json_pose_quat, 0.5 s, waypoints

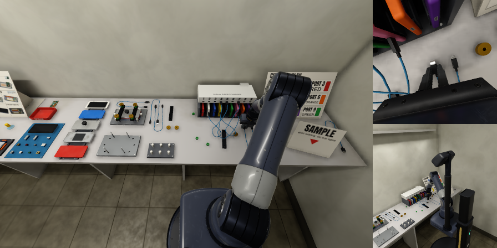R 576 -224 795, 18 -2 -98, -8 -100 0, 15. Base. Head 0 52. Camera 17 153 1541, 61 0 -79, 0 -100 0
{"arm": {"position": [0.576, -0.224, 0.795], "rotation": [0.006, 0.995, -0.040, 0.091], "gripper": 0.015}, "base": [0.000, 0.000, 0.000], "head": [0.000, 0.909]}

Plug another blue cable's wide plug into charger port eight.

{"arm": {"position": [0.485, -0.219, 0.953], "rotation": [0.004, 0.996, -0.024, 0.087], "gripper": 0.000}, "head": [-0.003, 0.906]}
